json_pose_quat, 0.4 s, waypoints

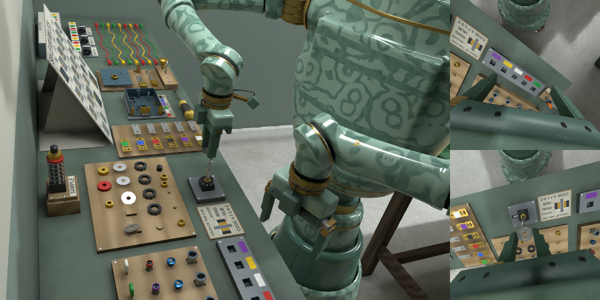R 330 -214 131, 0 0 -100, 40 92 0, 32. L 407 91 145, 0 0 -100, 1 100 0, 110. Base. Camera 935 341 688, -64 -53 -56, -71 69 15
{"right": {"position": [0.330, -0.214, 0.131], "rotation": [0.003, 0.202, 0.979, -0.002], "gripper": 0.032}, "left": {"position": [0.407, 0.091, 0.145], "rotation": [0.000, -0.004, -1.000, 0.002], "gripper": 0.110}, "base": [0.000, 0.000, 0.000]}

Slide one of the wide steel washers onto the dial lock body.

{"right": {"position": [0.320, -0.212, 0.126], "rotation": [0.000, 0.202, 0.979, -0.002], "gripper": 0.000}}
